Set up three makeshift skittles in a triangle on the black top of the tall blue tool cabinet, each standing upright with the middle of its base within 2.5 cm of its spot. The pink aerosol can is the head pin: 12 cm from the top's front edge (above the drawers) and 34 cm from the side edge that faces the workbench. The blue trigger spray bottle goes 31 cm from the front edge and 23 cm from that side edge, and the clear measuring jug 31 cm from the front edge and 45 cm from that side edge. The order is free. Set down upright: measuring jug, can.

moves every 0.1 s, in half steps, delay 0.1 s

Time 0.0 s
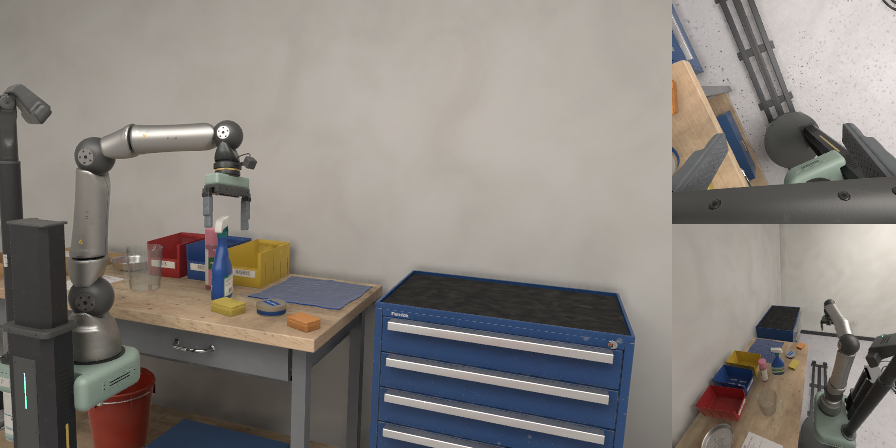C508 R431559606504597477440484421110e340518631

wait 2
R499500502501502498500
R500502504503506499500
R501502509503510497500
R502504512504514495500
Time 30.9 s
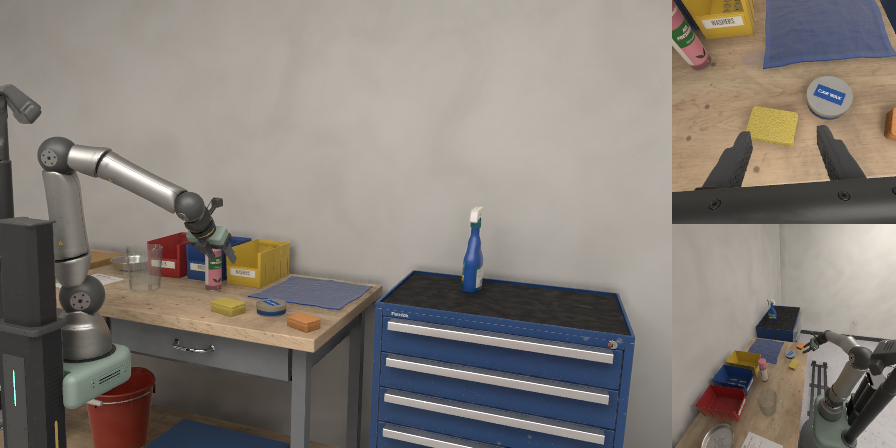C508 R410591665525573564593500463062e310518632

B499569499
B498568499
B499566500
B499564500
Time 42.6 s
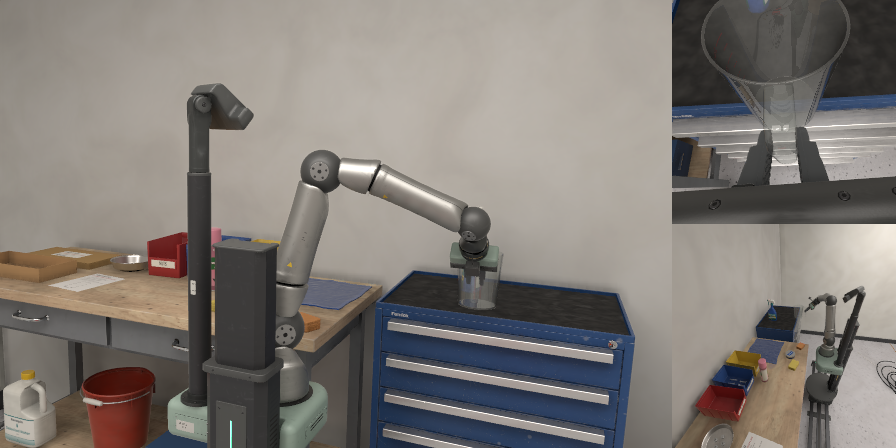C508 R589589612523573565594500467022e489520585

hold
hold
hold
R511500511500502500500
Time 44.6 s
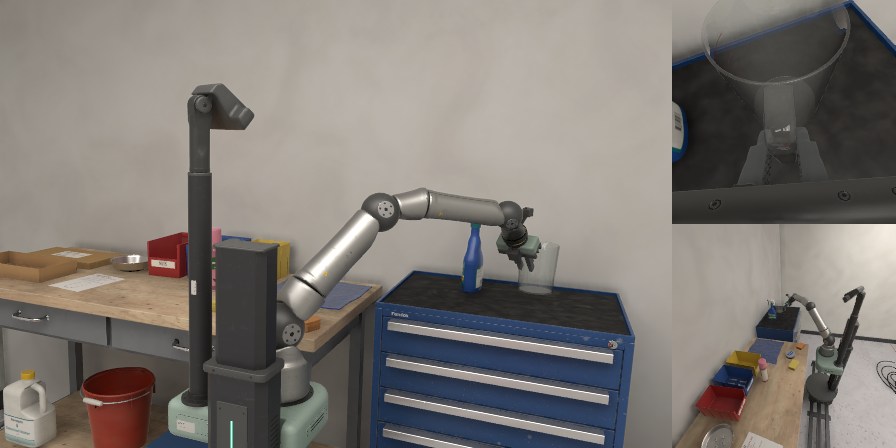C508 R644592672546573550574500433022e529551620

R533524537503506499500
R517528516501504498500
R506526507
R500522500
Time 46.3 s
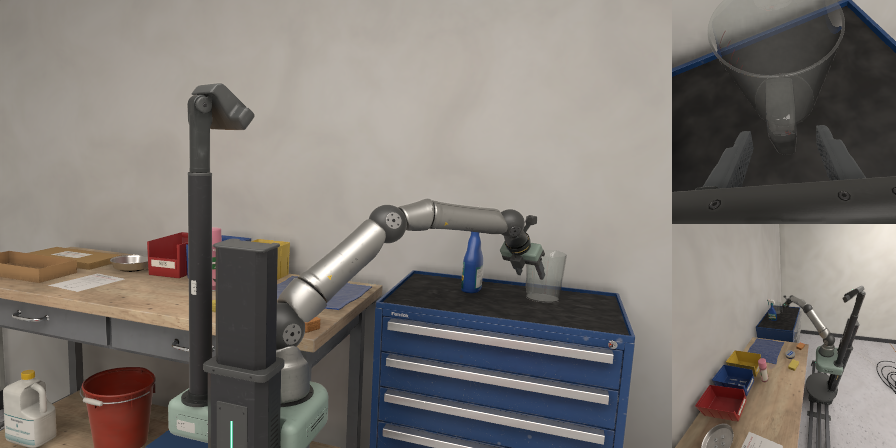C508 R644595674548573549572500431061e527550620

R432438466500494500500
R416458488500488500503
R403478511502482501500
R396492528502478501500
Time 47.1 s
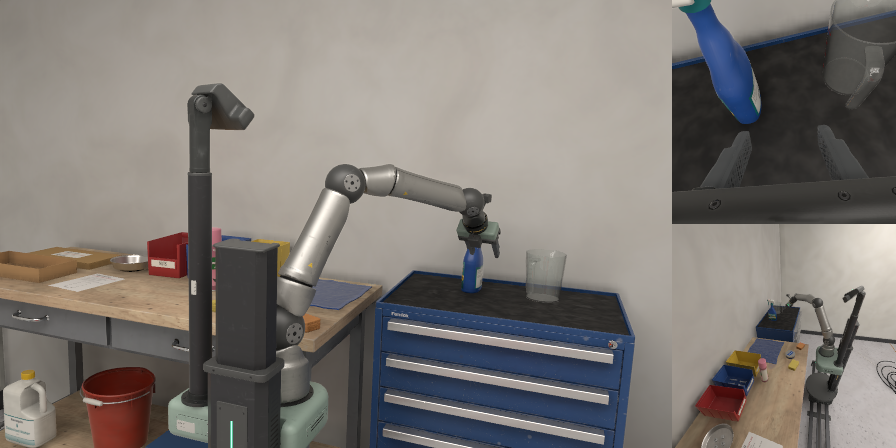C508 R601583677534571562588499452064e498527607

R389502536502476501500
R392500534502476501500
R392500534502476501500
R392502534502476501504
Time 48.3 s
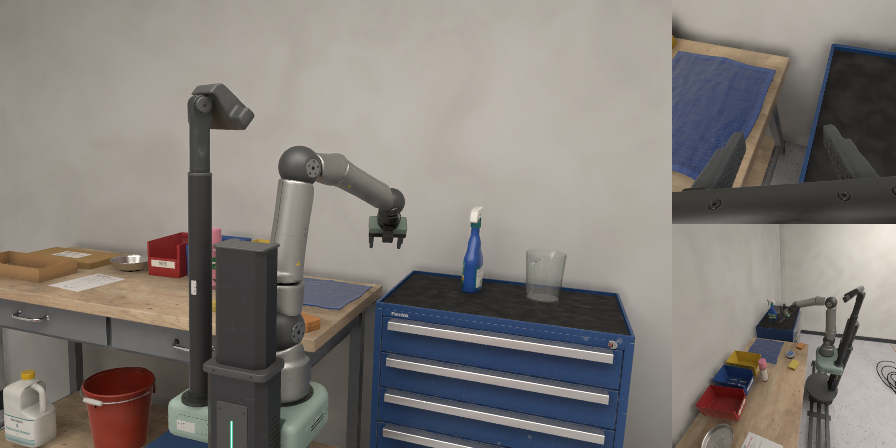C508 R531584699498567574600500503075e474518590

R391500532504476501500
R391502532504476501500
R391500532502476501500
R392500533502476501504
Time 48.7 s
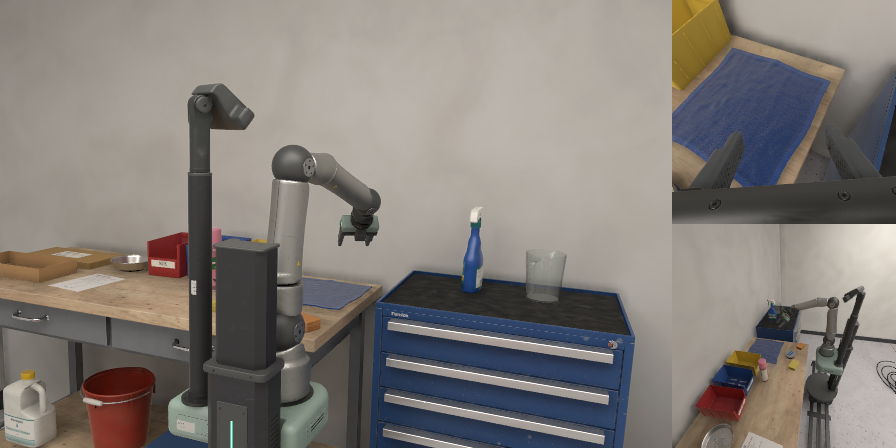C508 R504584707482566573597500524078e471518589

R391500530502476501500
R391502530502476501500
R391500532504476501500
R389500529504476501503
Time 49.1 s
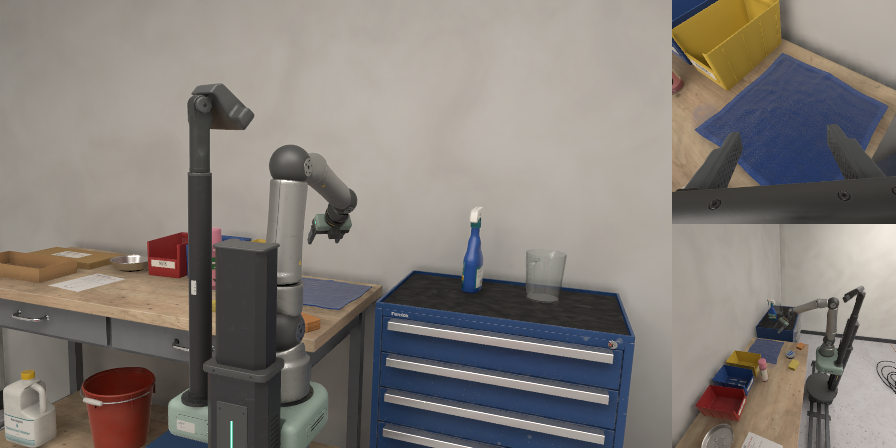C508 R482584713471565570592500539082e470518592

R391502530501476503500
R391502530501476503500
R391500530502476501500
R392500528504476501504
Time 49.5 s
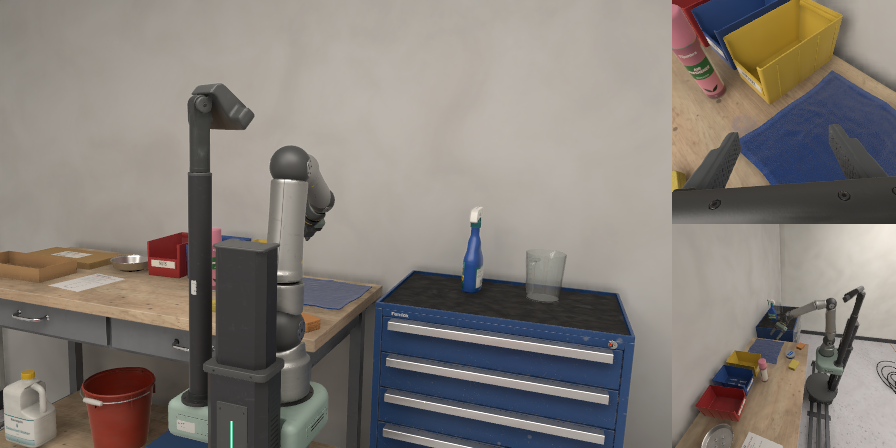C508 R455585721456563564582500557085e470519598

R391500530503476503500
R391500530501476503500
R392500528502476501500
R393504531503478503503
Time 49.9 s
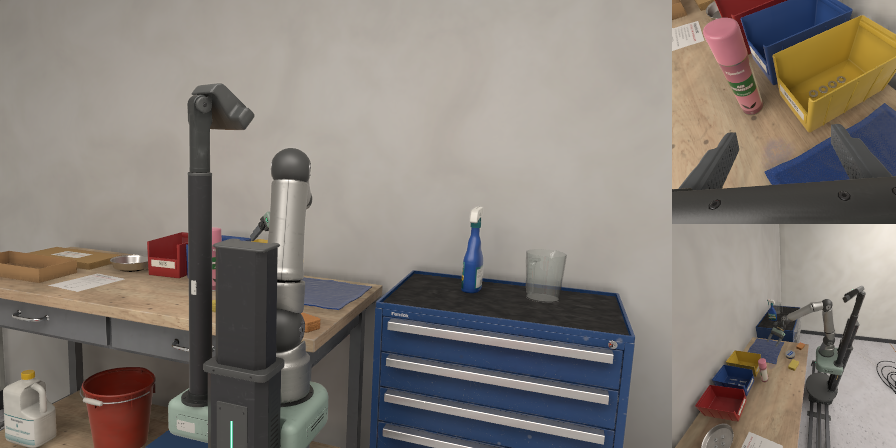C508 R434585727445562556572500570089e469522609

R395508531503478503500
R401518534502482501500
R410530537502488501500
R428534536501492503500
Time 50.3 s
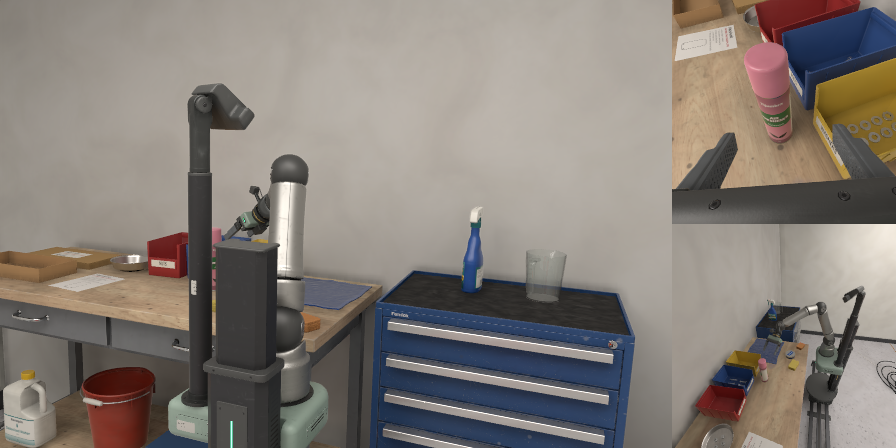C508 R411588734437561548561500580092e466527623

R453530526499496502500
R477518515
R491506505
hold
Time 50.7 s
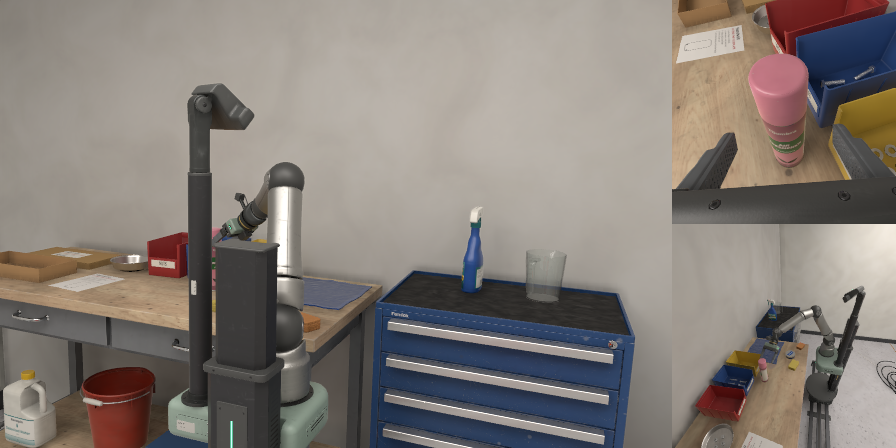C508 R402593739435560546558500581092e464530629

hold
R491510507
R478522517
R461536528
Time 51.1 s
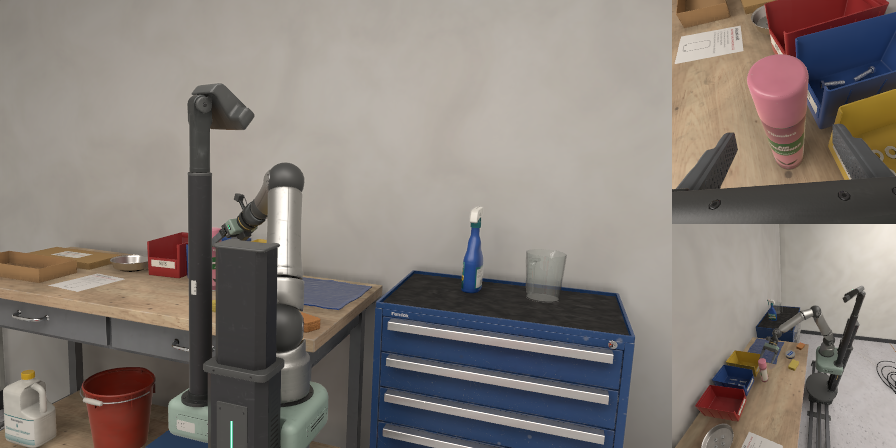C508 R399596741435560546558501581092e463532632

R453542533
R460538529
R473526519
R487510510
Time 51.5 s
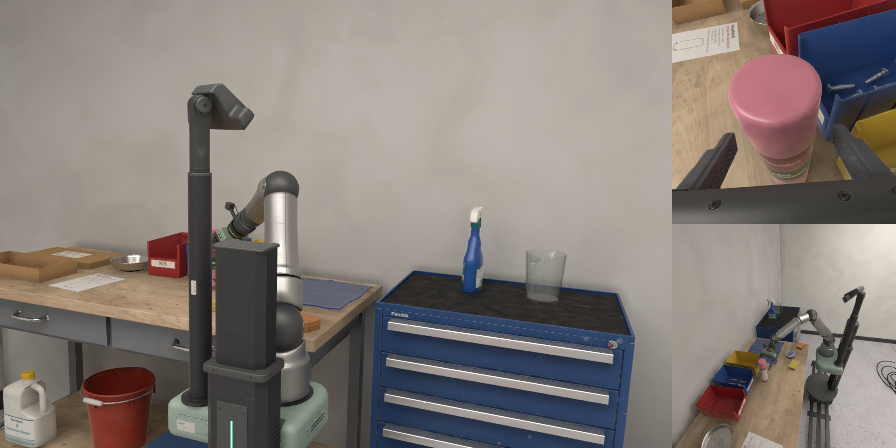C508 R391603747435560546558500581092e459538640

hold
hold
R501500498500500500460
R498500499500500500460
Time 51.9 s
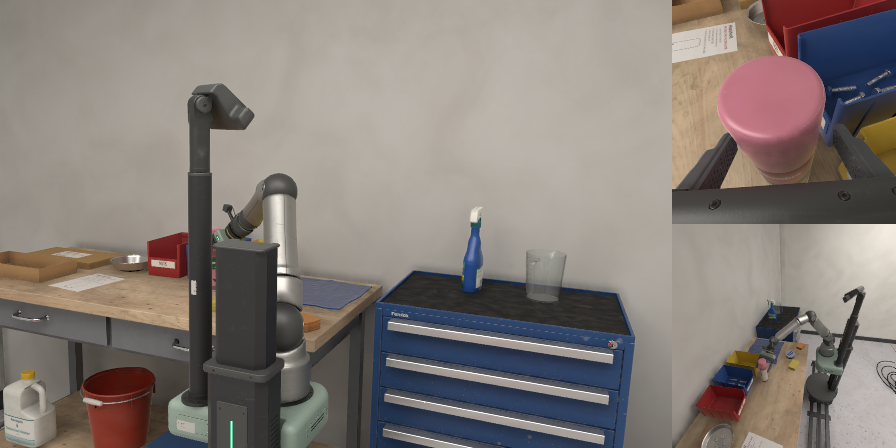C508 R391604747435560546558500581092e459538640

R500500500500500500460
R500500500500500500460
R502498501500500500490
R500484500500500500490
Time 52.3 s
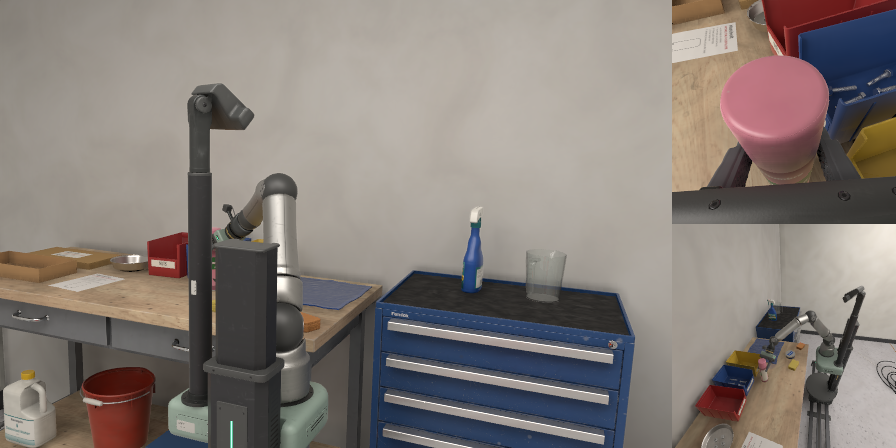C508 R391604747435560546558500581056e459538640

R503464499500500500490
R513440494
R529426488
R554428478
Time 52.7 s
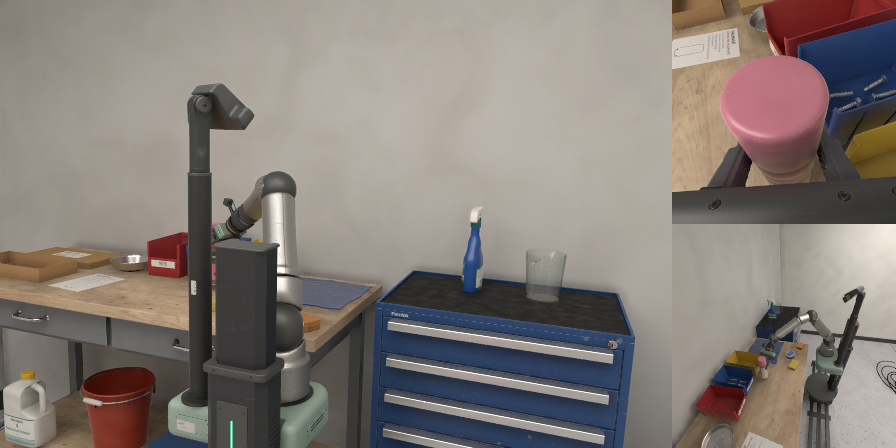C508 R393594747435560546559500581056e459535635

R576440472
R585450469
R581456470
R561468477
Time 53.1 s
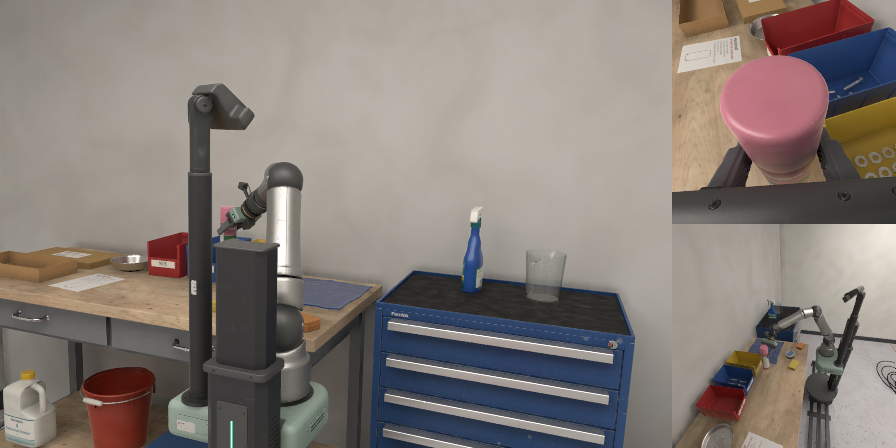C508 R409581740435560547559500581056e466528625

R539480488
R517492494
R505496498
hold
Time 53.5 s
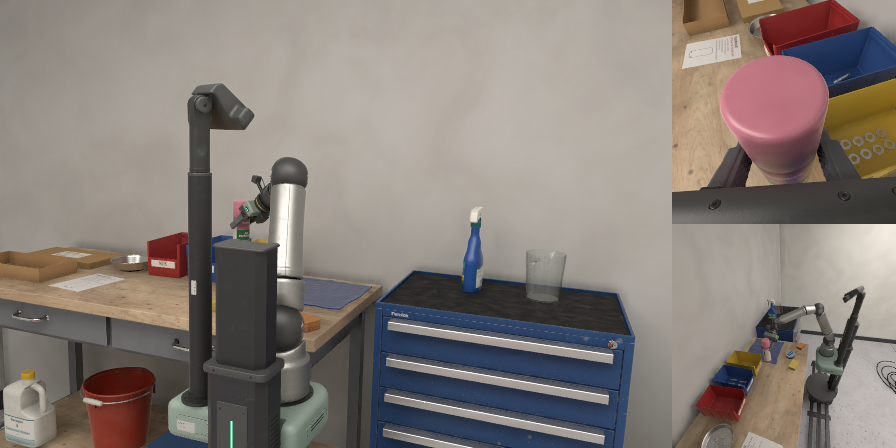C508 R416578737435560546558500581056e467527622

hold
R516500493500504500500
R535500488500508500500
R563498478502514501500
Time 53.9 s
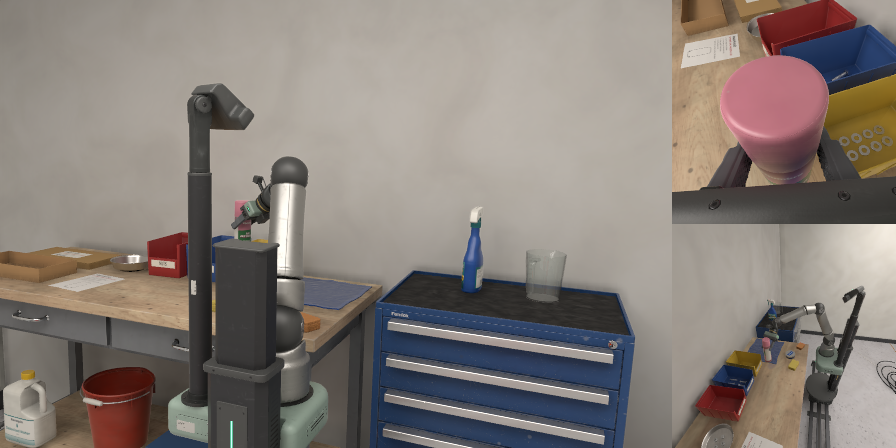C508 R422578736437560549562500579056e468525620

R585500471500518500500
R598500464500520500500
R603502463500522500500
R603500463500522500500
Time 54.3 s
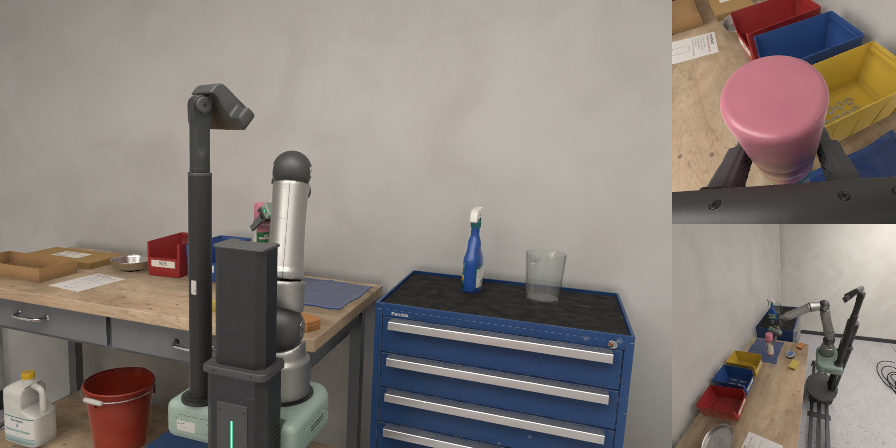C508 R441578729445560558572500569056e470521607

R603500463498522499500
R603502463498522499500
R603502463500522500500
R603502463500522500500
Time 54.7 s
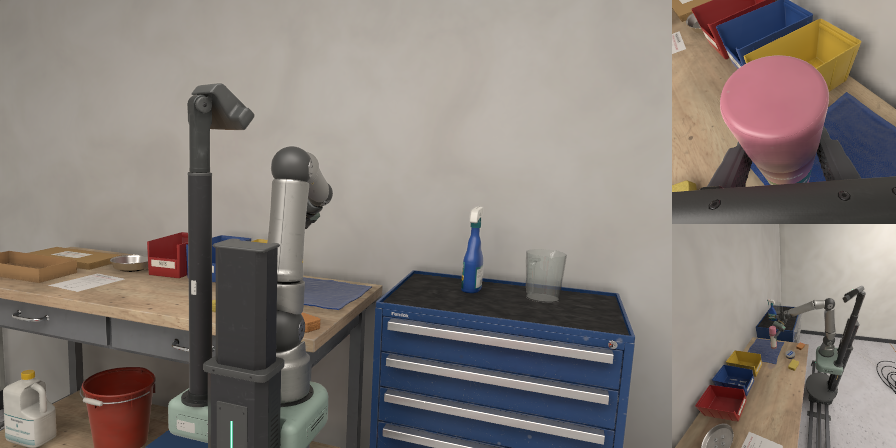C508 R463578720455560566583500556056e471519597

R605502464501522498500
R605500462501522498500
R604500462498522499500
R603502463498522499500
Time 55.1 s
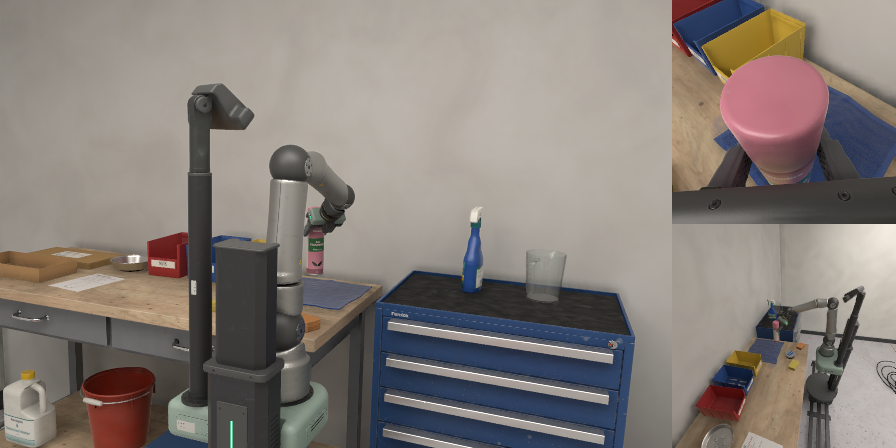C508 R487579712467560573591500541056e470518590

R605502464500524500500
R605500462500524500500
R604500462500522500500
R604502462500522500500
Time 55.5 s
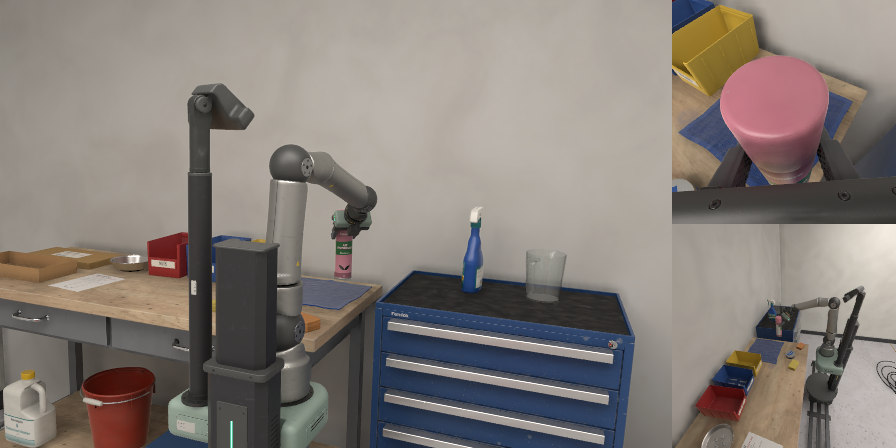C508 R513579702482560578597500522056e471518587

R604502462500522500500
R605500462500522500500
R606502460500524500500
R604502460500524500500
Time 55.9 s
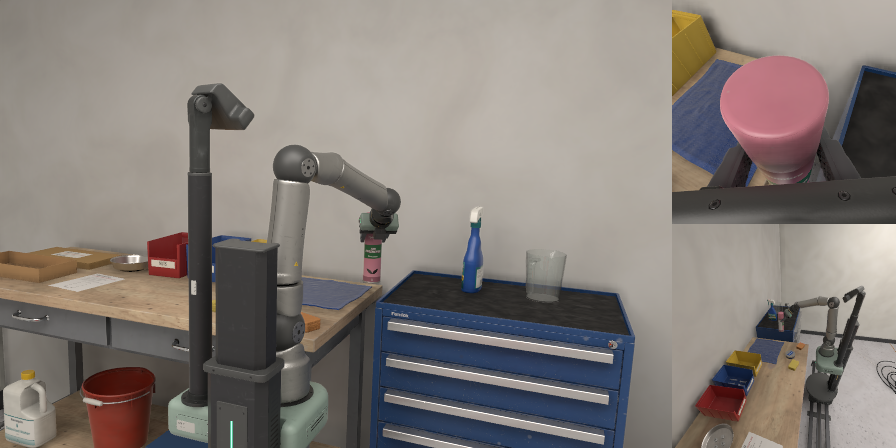C508 R533580695494560580600500507056e474518588

R604500460500522500500
R604500462500522500500
R604502462501522498500
R604502460501524498500
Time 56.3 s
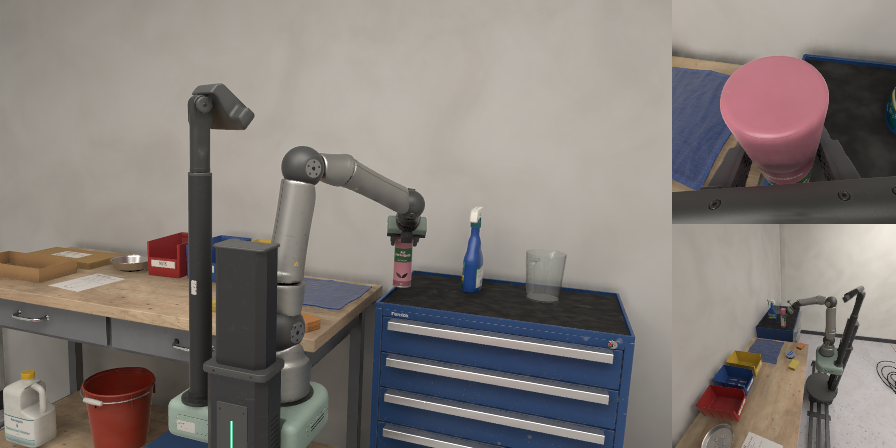C508 R556580686508560580600500490056e479519592

R606500460500524500500
R604500460500522500500
R602502459500522500500
R605502458500524500500
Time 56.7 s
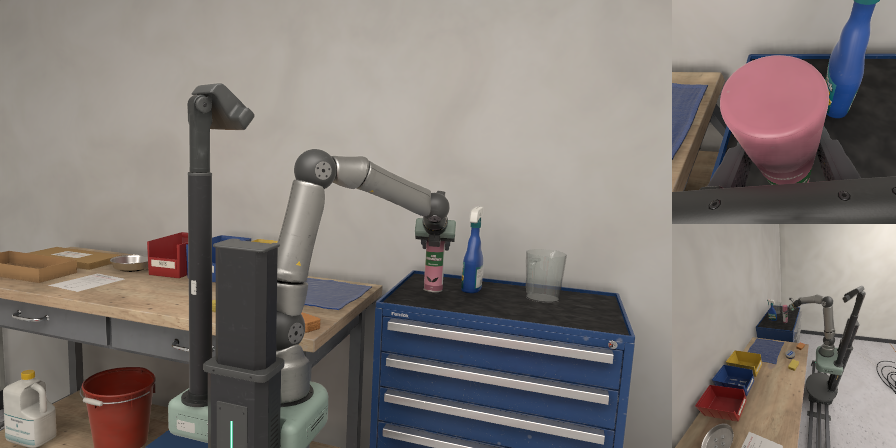C508 R579580677521560577596500473056e487521597

R605500458500524500500
R604500460501522498500
R602500459501522498500
R601502458500522500500
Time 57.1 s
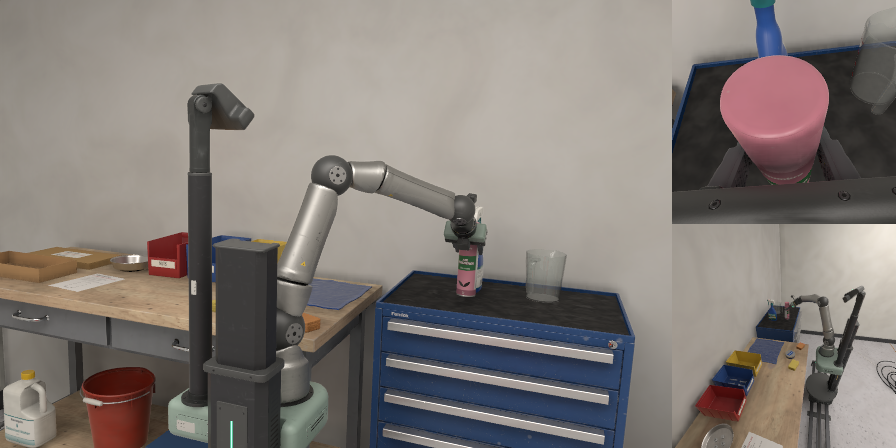C508 R603580667534560572590500457056e497525603

R595504460500522500500
R576512470501518498500
R551522479501512498500
R526528489500506500500
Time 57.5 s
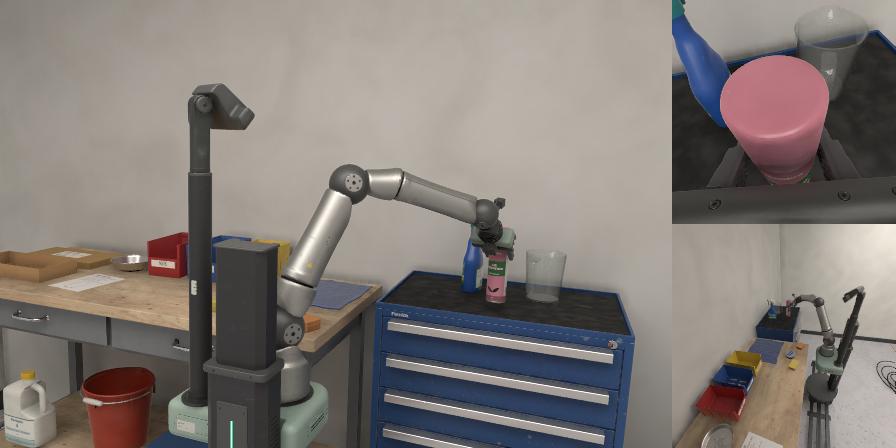C508 R620583660544560567584500446056e507530606

R509528495
R500524500
R498520499
R500512500
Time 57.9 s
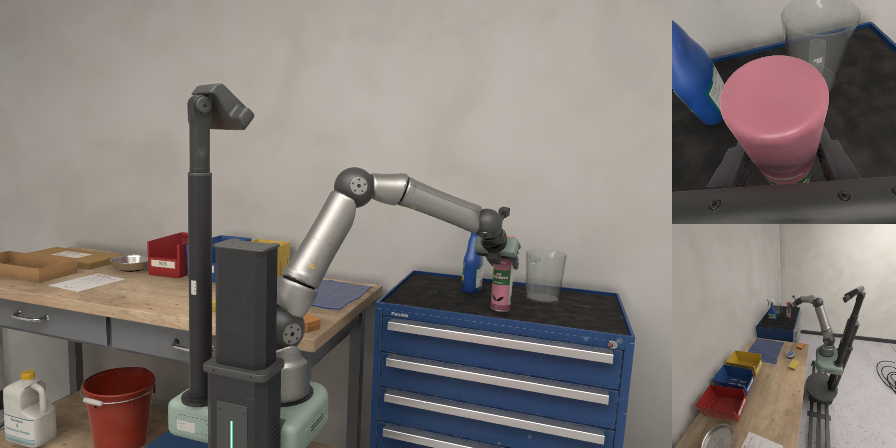C508 R621589660544560567583500445056e509531607

hold
hold
R500508500498500499536
hold
R499502502500500500500
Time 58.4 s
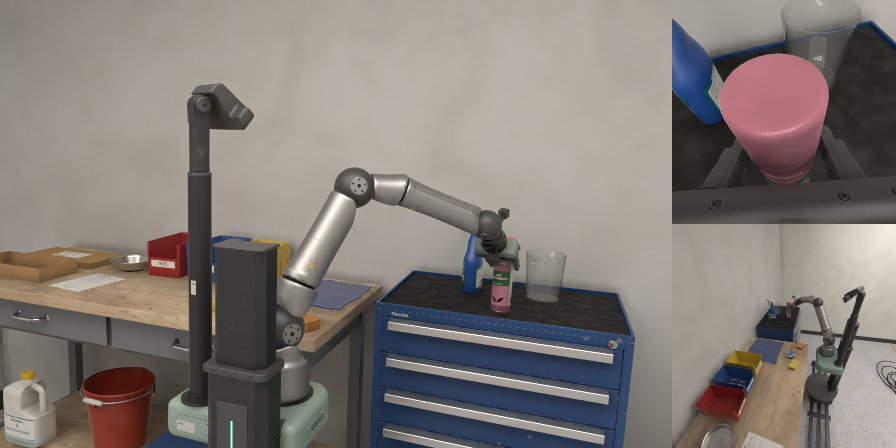C508 R621590660544560566583500445092e509531607

hold
R497494497
R492488488
R484476474
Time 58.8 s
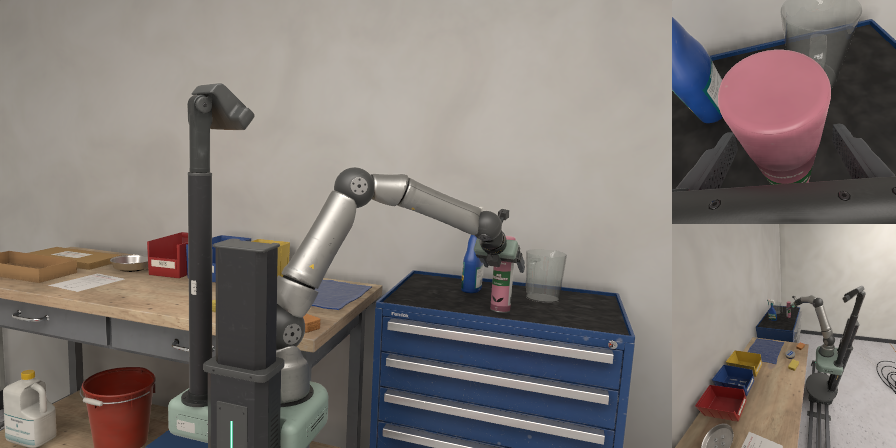C508 R620589659544560567583500445092e508530606

R476462463
R469450453
R464444445
R464446445
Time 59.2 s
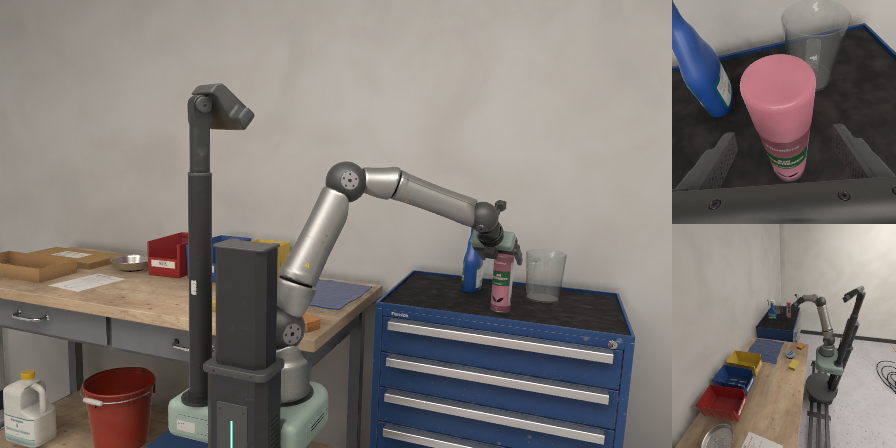C508 R615580650544560567583500445092e499525599

R466448450
R473458459
R483472472
R491486486
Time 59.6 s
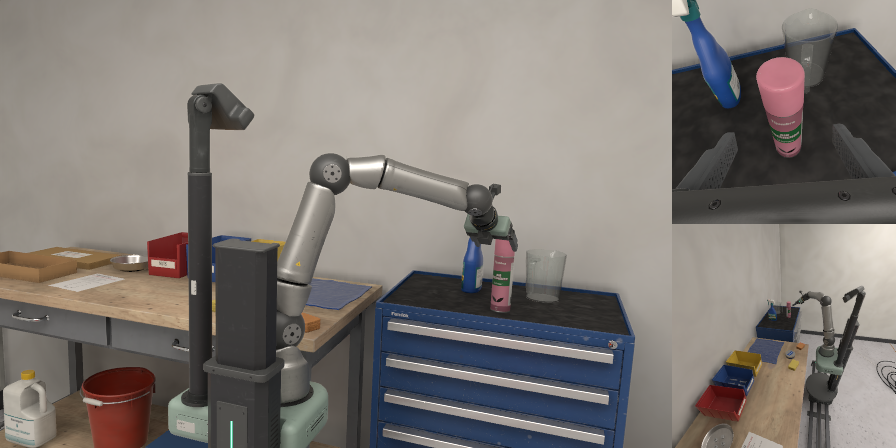C508 R607569640544560567583500445092e492522594

hold
hold
R502500501
hold
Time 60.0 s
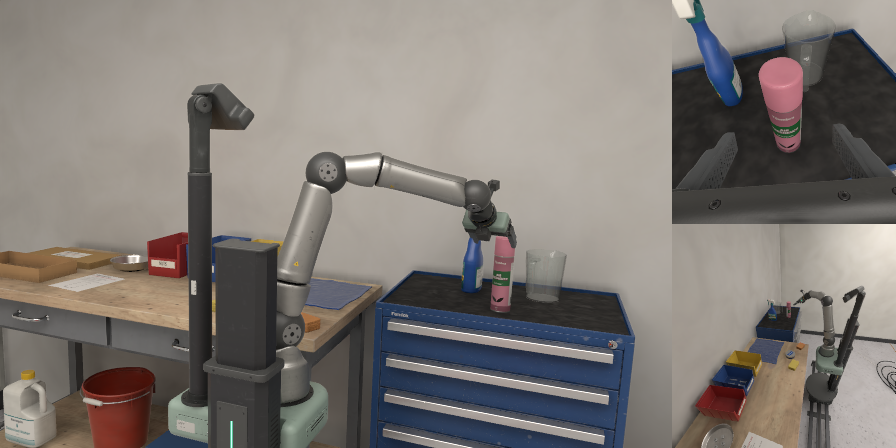C508 R607568639544560567583500445092e492522593

hold
hold
hold
hold
